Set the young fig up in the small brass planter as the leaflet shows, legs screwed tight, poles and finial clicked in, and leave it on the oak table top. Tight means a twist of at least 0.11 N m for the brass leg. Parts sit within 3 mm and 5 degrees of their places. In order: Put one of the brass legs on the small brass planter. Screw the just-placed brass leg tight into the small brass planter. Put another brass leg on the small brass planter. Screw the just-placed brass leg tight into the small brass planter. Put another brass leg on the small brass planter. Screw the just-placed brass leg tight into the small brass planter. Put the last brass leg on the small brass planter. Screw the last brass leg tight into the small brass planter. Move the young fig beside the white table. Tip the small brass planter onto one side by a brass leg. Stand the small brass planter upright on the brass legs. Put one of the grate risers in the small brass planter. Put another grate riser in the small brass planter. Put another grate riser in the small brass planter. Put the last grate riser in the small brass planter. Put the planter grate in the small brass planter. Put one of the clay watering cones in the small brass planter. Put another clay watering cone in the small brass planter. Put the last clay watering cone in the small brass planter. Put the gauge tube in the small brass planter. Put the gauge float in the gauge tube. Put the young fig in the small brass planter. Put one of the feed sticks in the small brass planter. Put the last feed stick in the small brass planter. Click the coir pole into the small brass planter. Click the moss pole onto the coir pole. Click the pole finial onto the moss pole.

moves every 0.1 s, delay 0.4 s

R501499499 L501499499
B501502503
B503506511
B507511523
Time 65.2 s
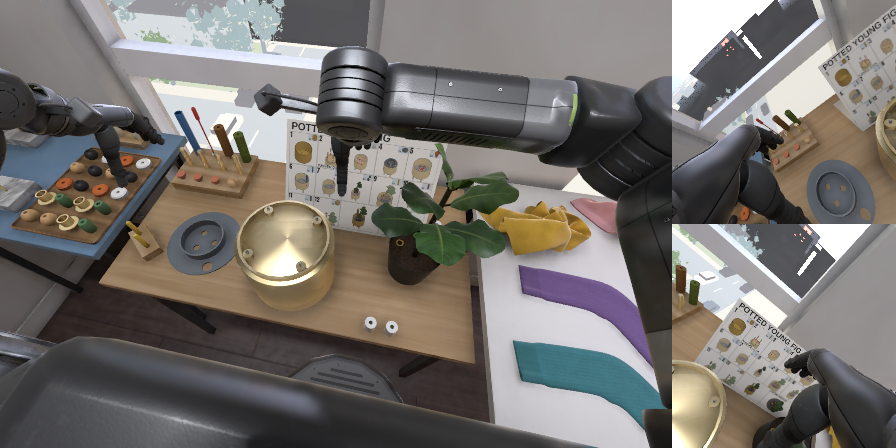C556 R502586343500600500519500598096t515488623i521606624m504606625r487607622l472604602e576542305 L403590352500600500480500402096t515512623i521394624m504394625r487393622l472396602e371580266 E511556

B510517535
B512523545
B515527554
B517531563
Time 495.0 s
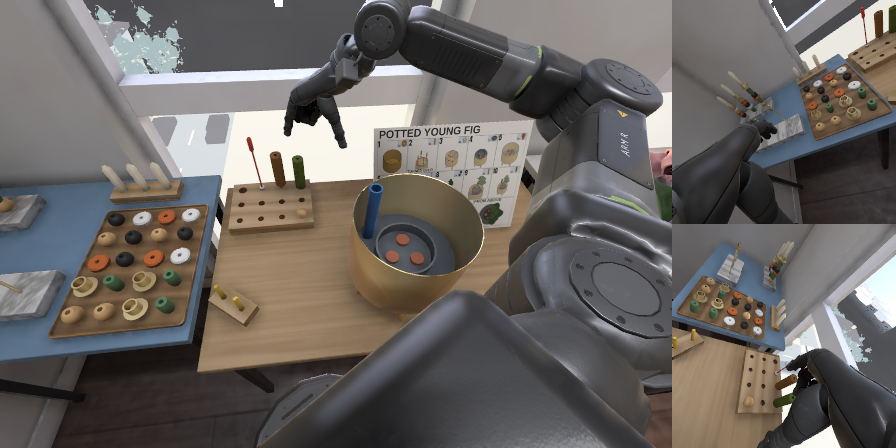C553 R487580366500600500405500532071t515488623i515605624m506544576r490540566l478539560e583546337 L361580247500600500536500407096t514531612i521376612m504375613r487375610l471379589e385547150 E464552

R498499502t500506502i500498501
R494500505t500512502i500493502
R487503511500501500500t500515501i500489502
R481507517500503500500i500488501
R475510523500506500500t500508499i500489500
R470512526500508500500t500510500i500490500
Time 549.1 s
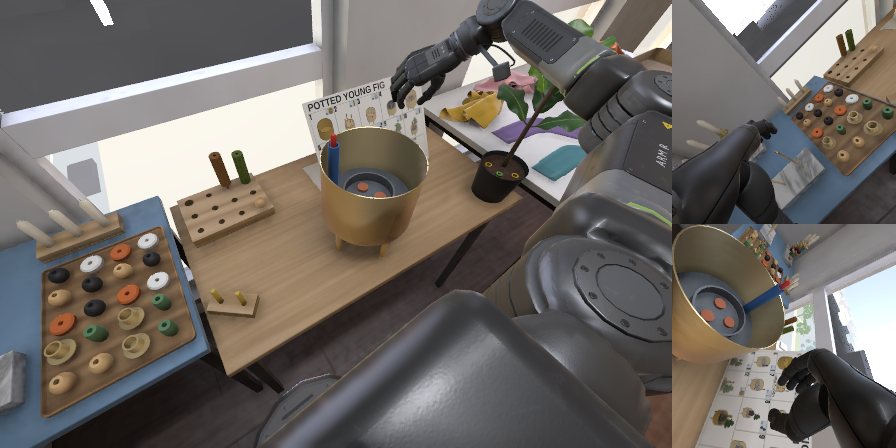C553 R543585410493593536402500480033t516524624i521571625m504573625r488575621l472577610e593546328 L361581247500600500536500407096t514531612i521376612m504375613r487375610l471379589e385547149 E464552

hold
Re499505500
hold
Re498509502
R499498501e497511501
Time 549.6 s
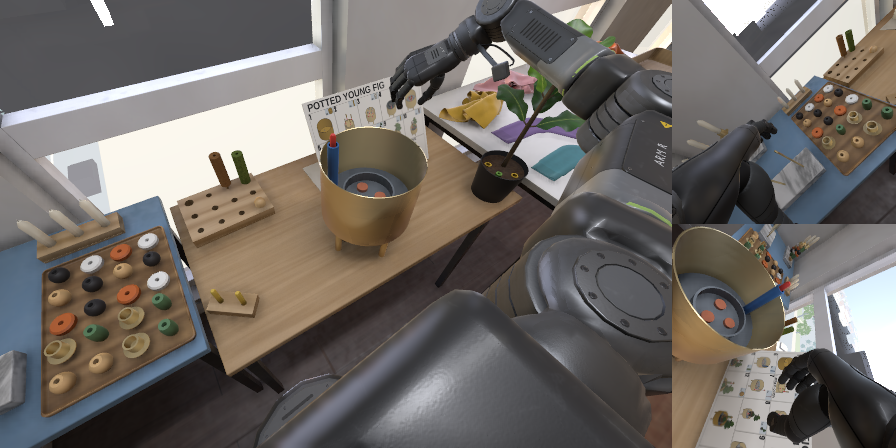C553 R543585410493593536402500479039t515519625i521574625m504574625r488575621l472577610e593546329 L361581247500600500536500407096t514531612i521376612m504375613r487375610l471379589e385547150 E464552

Re497511502
Re498510500
R499499500e497511502
Re497512501
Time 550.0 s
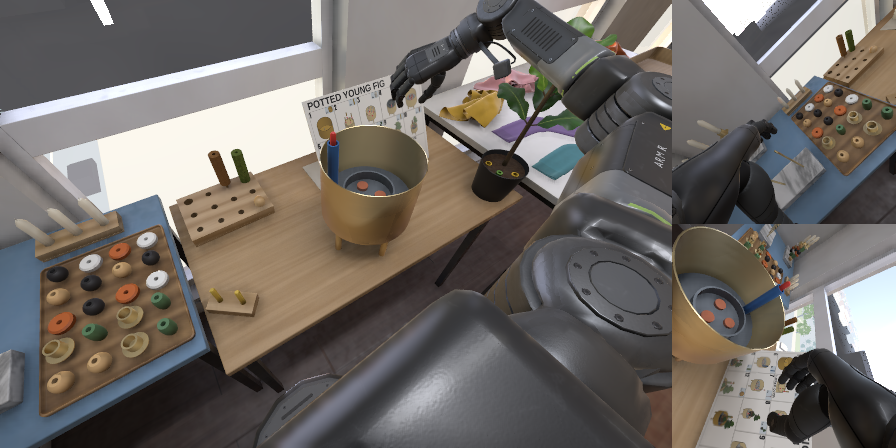C553 R543584410492593536402500479039t515519624i521574625m504574625r488575621l472577610e593549329 L361580247500600500536500407096t514531612i521376612m504375613r487375610l471379589e385547150 E464552

Re496512502
Re495513502
Re494515502
Re492516504
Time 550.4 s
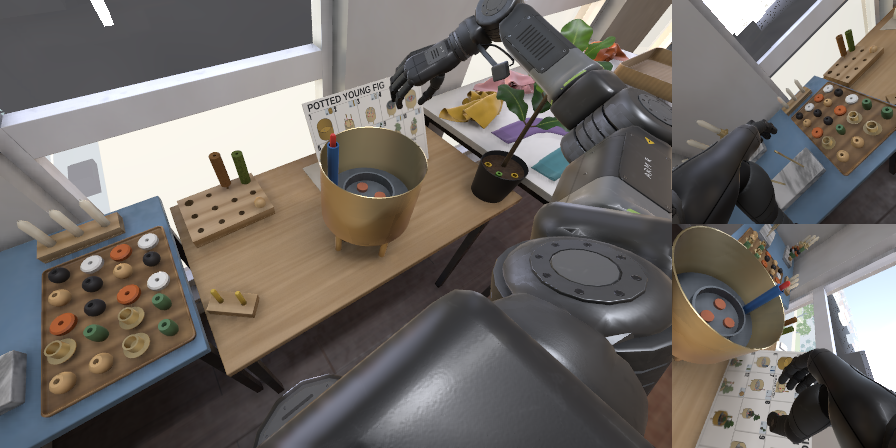C553 R543585410492593536402500480039t515519624i521574625m504574625r488575621l472577610e592553330 L361581247500600500536500407096t514531612i521376612m504375613r487375610l471379589e385547150 E464552

Re491517503
Re489518504
Re486520505
Re484520505
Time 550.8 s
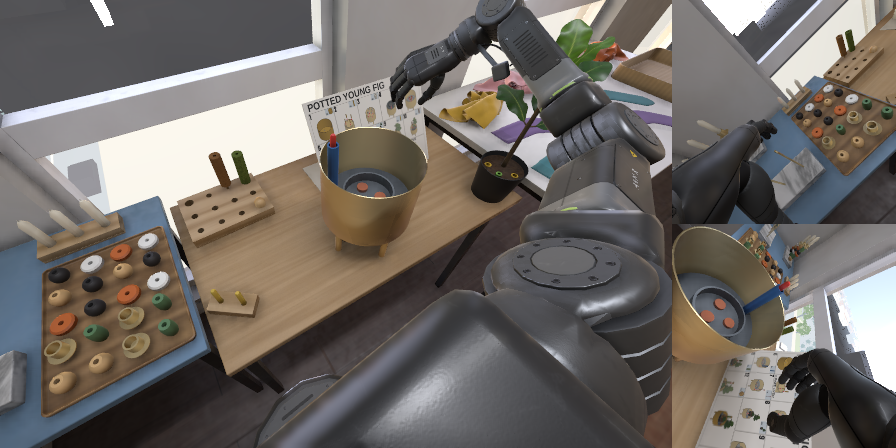C553 R543585410492593536402500480039t515519624i521574625m504574625r488575621l472577610e589560331 L361581247500600500536500407096t514531612i521376612m504375613r487375610l471379589e385547150 E464552

Re482519506
Re480519506
Re478517507
Re476515507
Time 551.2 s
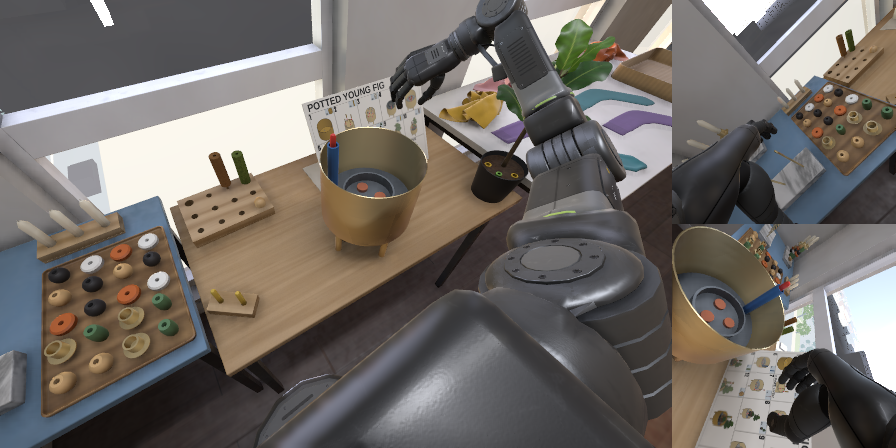C553 R543585410492593536402500479039t515519624i521574625m504574625r488575621l472577610e584568332 L361581247500600500536500407096t514531612i521376612m504375613r487375610l471379589e385547150 E464552

Re481511505
hold
R500499500
hold
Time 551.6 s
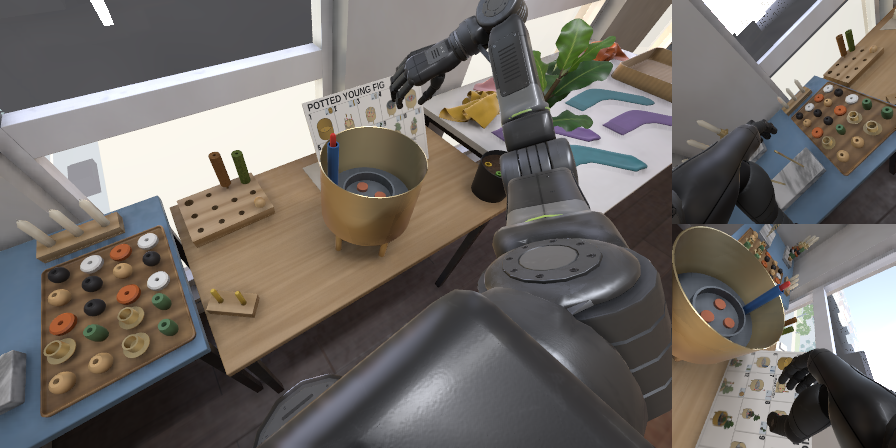C553 R543585410492593536402500479039t515519624i521574625m504574625r488575621l472577610e575575335 L361581247500600500536500407096t514531612i521376612m504375613r487375610l471379589e385547150 E464552

hold
hold
R506502500
R515505499502501500500e515500492
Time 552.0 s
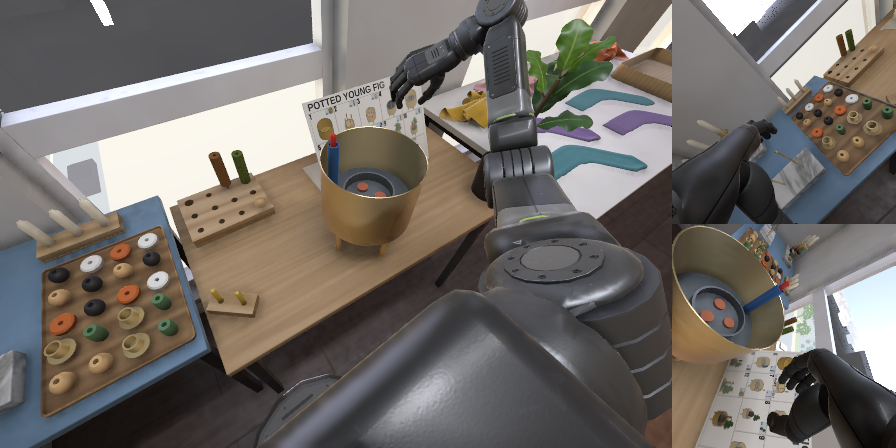C553 R543585410492593536402500480039t515519624i521574625m504574625r488575621l472577610e573577336 L361581247500600500536500407096t514531612i521376612m504375613r487375610l471379589e385547150 E464552

R529513498507507501500e525514479
R540520497513513502500e528530467
R549525496518518502500e524542457
R554527496521520500500e516547452
R555529495522522498500e509546449
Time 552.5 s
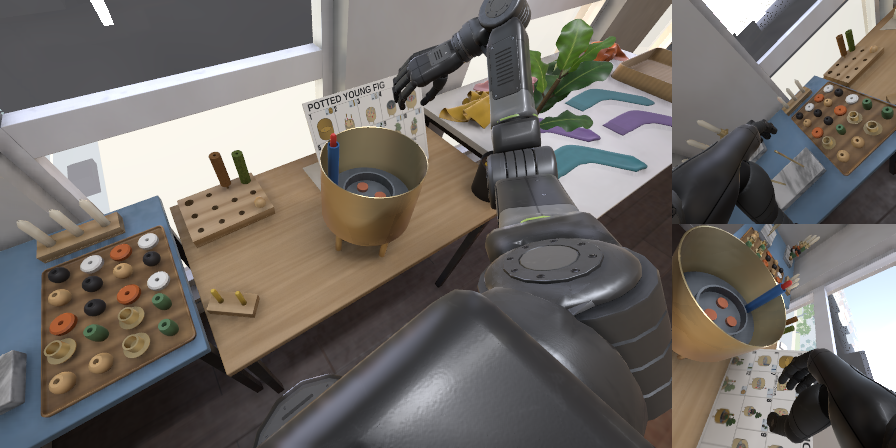C553 R547587410493592538402500481039t515519624i521574625m504574625r488575621l472577610e578578332 L361581247501600500536500407096t514531612i521376612m504375613r487375610l471379589e385547150 E464552

R555530496522523496500e500544449
R556529496523524494500
R555529496522524493500
R554530496522525490500
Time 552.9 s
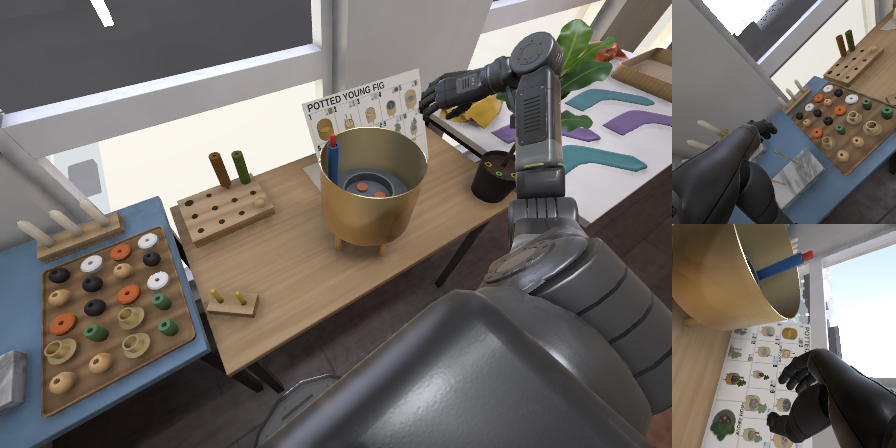C553 R565595409502581559400500503039t515519624i521574625m504574625r488575621l472577610e584592318 L361581247500600500536500407096t514531612i521376612m504375613r487375610l471379589e385547150 E464552

R554530497522525488500
R552528499520524486500
R549526503518524486500e473517491
R536520507513518488500e481509501
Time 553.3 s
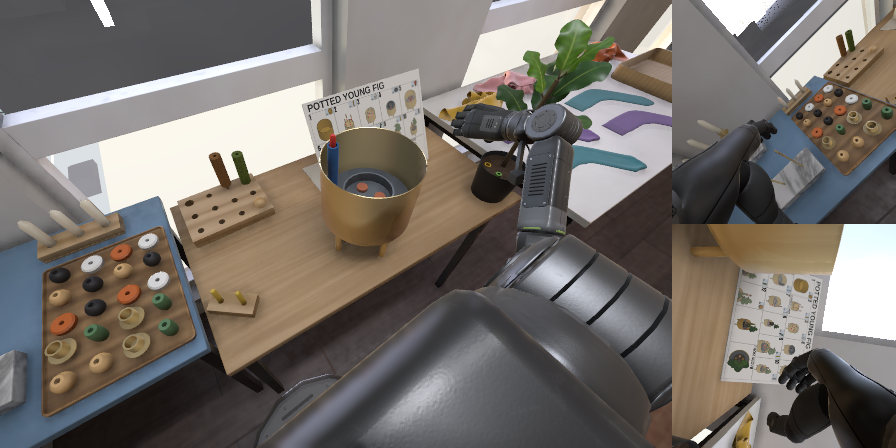C553 R593608408534554577409500540039t515519624i521574625m504574625r488575621l472577610e579612295 L361581247500600500536500407096t514531612i521376612m504375613r487375610l471379589e385547150 E464552

R521513510508511492500
R509505509
R502502505501502499500
hold
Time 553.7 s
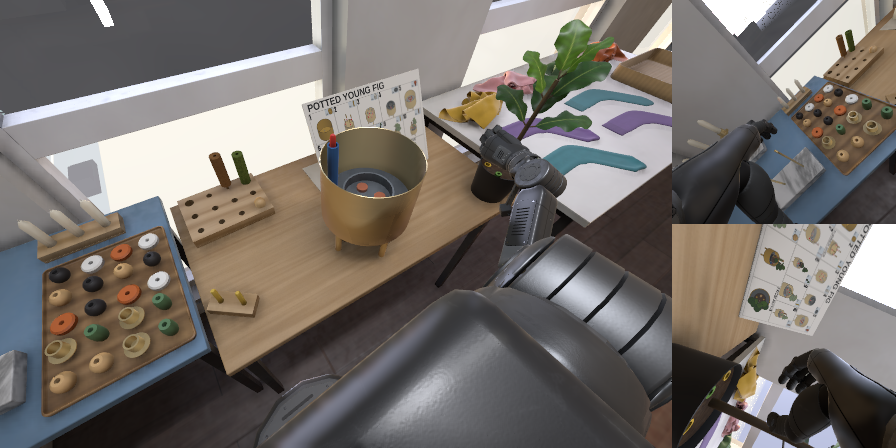C553 R616617407567524570428500569039t515519624i521574625m504574625r488575621l472577610e570619290 L361581247500600500536500407096t514531612i521376612m504375613r487375610l471379589e385547150 E464552

hold
hold
hold
hold
